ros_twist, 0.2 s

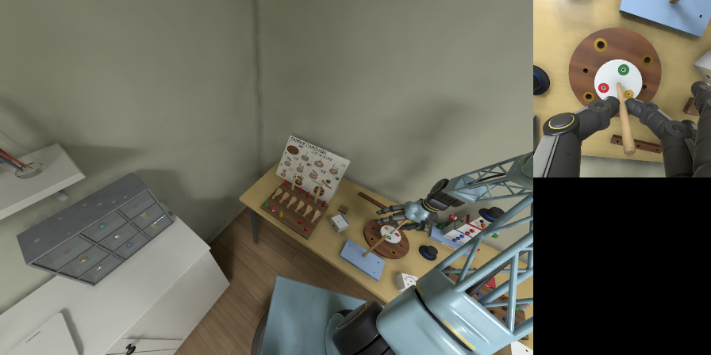R 587 -305 960, 2 9 -100, 20 97 9, 4, tips 0 -14 175, 30 98 175, 0 13 178, -30 98 175. Base. Camera 17 223 1759, 66 17 -73, 25 -97 0

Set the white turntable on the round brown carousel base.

twist: {linear: {x: 0.000, y: 0.000, z: -0.007}, angular: {x: 0.00, y: 0.00, z: 0.00}}
gripper: {position: 0.000}
thumb: {thumb_x: 0.000, thumb_y: 0.000, thumb_z: 0.000}
index: {index_x: 0.000, index_y: 0.000, index_z: 0.000}
middle: {middle_x: 0.000, middle_y: 0.000, middle_z: 0.000}
ring: {ring_x: 0.000, ring_y: 0.000, ring_z: 0.000}
cmd_vel: {linear: {x: 0.000, y: 0.000}, angular: {z: 0.00}}
